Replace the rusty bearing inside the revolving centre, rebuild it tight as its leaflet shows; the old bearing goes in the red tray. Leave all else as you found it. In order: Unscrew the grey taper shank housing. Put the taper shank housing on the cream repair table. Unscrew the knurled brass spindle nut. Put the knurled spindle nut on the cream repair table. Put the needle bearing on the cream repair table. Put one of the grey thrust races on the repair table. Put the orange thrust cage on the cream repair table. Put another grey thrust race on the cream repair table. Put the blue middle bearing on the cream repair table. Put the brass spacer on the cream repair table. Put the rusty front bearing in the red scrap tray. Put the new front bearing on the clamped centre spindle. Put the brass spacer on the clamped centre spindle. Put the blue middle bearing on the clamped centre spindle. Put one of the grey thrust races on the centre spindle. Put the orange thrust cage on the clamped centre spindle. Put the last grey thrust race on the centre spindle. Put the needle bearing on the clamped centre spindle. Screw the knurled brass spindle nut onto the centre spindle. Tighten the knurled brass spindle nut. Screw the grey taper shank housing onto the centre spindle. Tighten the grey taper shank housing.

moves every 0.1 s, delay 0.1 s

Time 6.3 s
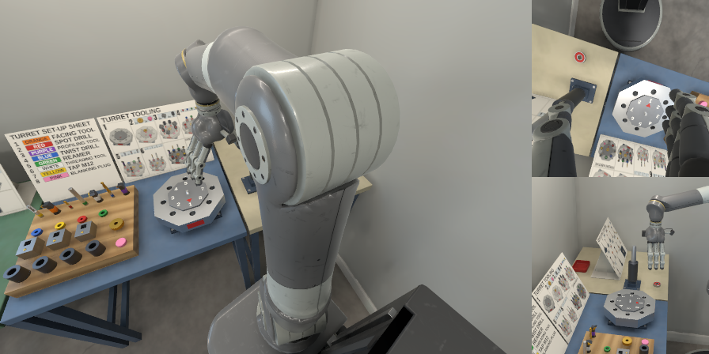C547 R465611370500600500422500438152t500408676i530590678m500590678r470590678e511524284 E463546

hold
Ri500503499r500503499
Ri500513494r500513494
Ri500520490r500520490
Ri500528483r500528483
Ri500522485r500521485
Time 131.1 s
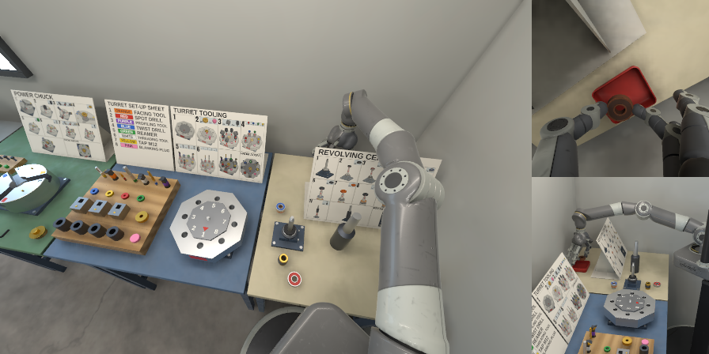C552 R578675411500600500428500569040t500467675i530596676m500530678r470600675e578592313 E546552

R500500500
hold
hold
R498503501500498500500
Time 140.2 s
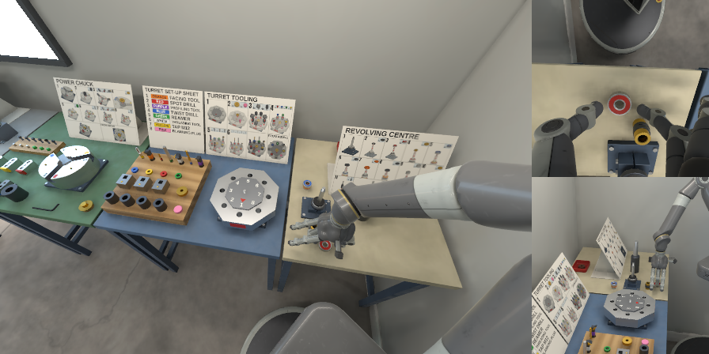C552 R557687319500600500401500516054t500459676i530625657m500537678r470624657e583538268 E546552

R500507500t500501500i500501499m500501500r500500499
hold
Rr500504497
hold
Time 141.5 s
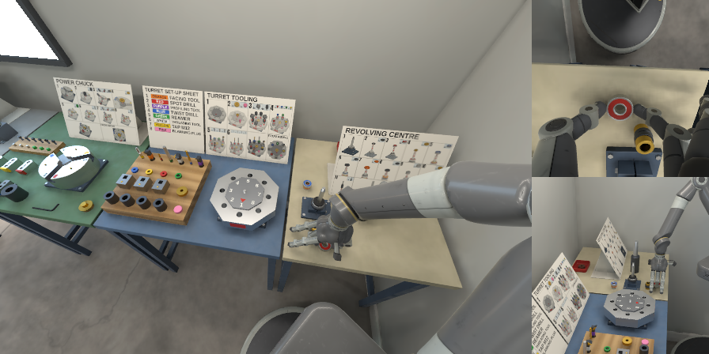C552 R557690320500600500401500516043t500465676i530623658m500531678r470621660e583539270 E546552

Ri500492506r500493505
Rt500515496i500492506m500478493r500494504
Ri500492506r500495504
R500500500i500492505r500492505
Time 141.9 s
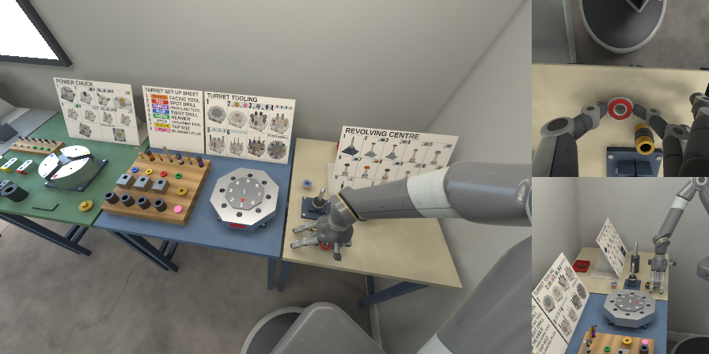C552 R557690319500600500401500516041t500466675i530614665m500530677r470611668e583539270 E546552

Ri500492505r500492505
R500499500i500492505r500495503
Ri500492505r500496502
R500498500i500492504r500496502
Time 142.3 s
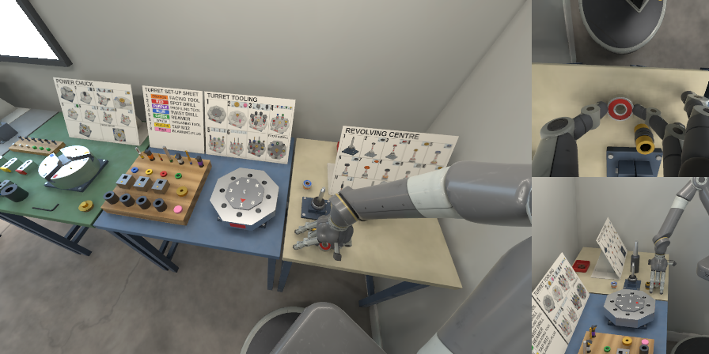C552 R557690319500600500401500516040t500467675i530604671m500530677r470604672e583539270 E546552

R500492500i500493504
R500483501i500494503r500496502
R500470504
R500459508
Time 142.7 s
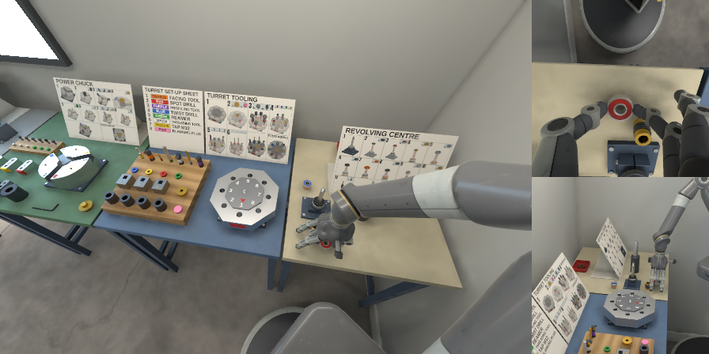C552 R557685320500600500401500516040t500467675i530596676m500530677r470600674e582537267 E546552

R499454516r500498501
R499455523499501500500
R498459530499502501500
R497462534500503501500
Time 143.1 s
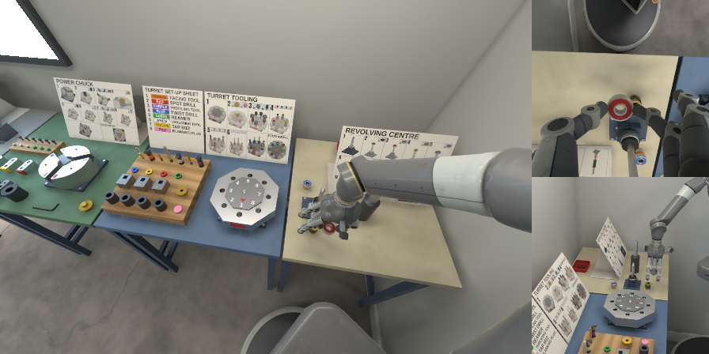C552 R557665328500600500401500517040t500467675i530595676m500530677r470598675e579531257 E546552

R498466538500503500500
R498469540500503500500
R497472541499503500500
R498475538500503500500
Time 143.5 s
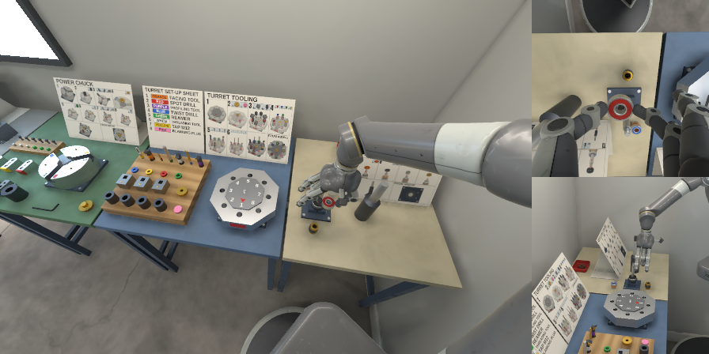C552 R555650345500600500402500521040t500467675i530595676m500530677r470598675e579533260 E546552

R498485532
R499496524500502500500
R499507514500501500500
R499512506
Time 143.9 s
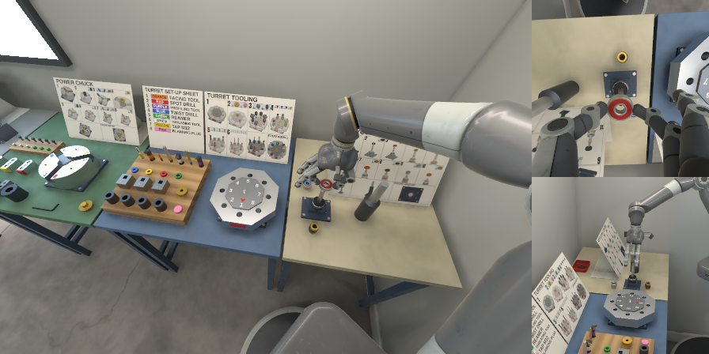C552 R554646357499600499403500524040t500467675i530595676m500530677r470598675e580538270 E546552

R500508500
R500502499
hold
hold
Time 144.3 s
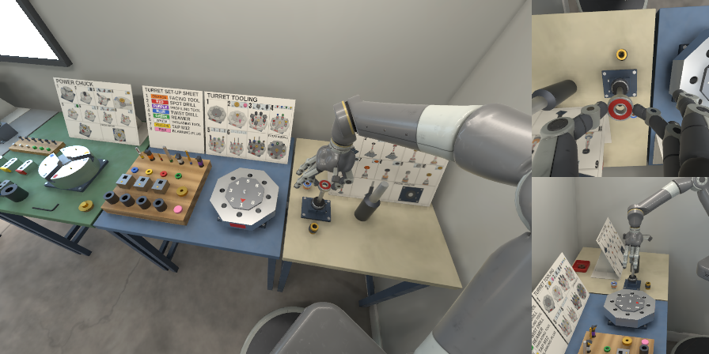C552 R554649358500600500403500524040t500467675i530595676m500530677r470598675e581539272 E546552

R501501499
R501504499
R501508499
R500511500e505505504
R500509500e505504504
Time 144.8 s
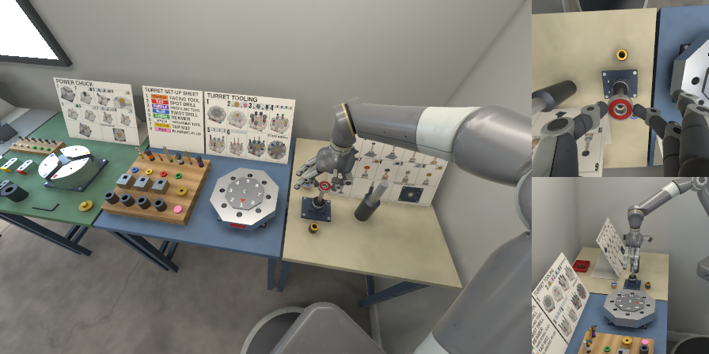C552 R554651358500600500403500524040t500467675i530595676m500530677r470598675e582541273 E546552

R500505500
R500504500
R500505500
R500509500
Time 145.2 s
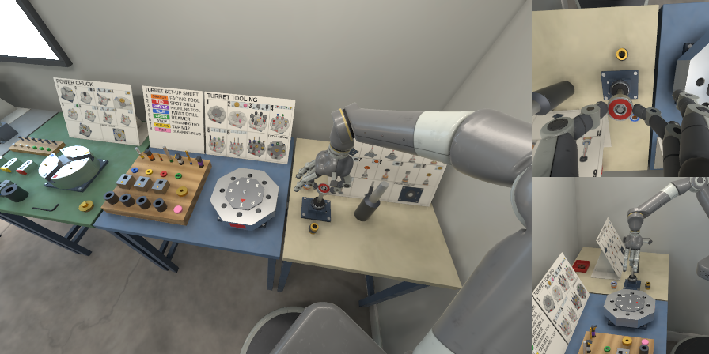C552 R554654358500600500403500524040t500467675i530595676m500530677r470598675e583542274 E546552

R500514499
R500522499
R500529500
R500530500
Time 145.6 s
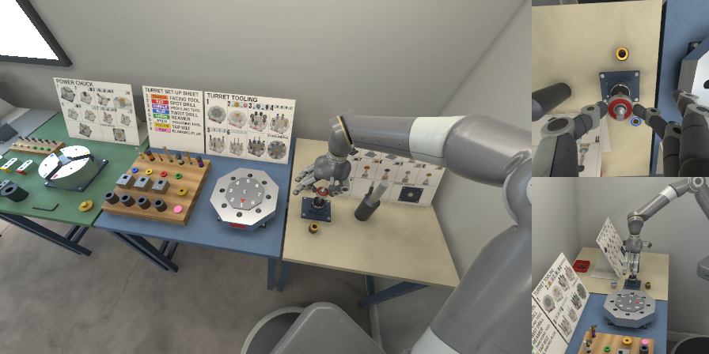C552 R554662358500600500403500524040t500467675i530595676m500531677r470598675e584545278 E546552

R500525500
R500516499
R500508499
R500503500
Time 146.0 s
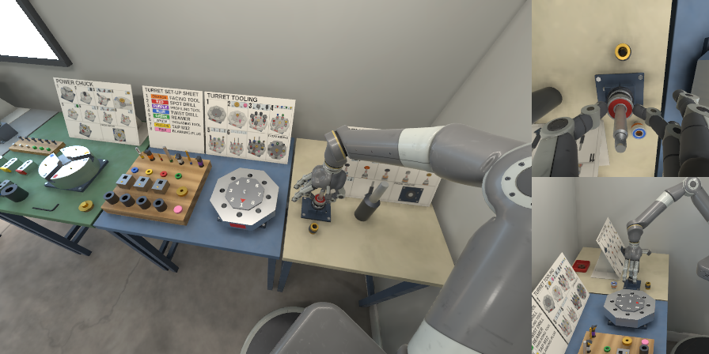C552 R554672358500600499403500524040t500467675i530595676m500530677r470598676e585548282 E546552

hold
hold
hold
Rt500507498m500489497
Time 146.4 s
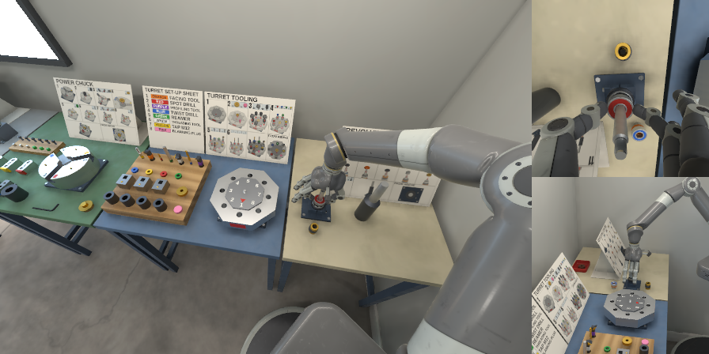C552 R554673358500600500403500524040t500467675i530595676m500530677r470598676e585548282 E546552

R500498499t500501500m500499500
Rt500498500m500501500
R500496500t500497500m500502500
R500491500t500496500m500503500
R500487499t500498500
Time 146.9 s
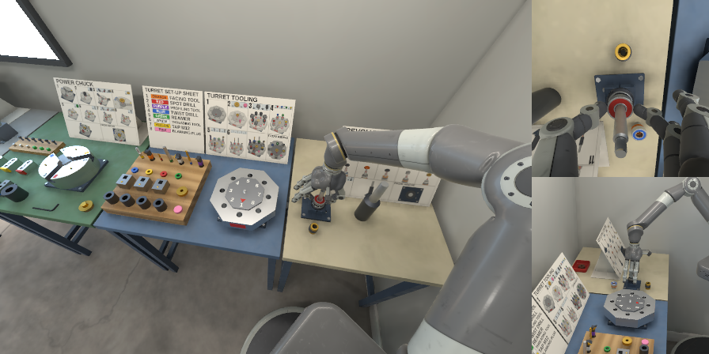C552 R554672358500600500403500524045t500465676i530595676m500533678r470598676e585548281 E546552

R498489491500499500500t500498500i500513493r500512493
R496495483500497500500i500519490m500502500r500517490
R493505471500494501500i500523485r500516490
R490515462500491502500i500514490r500514490
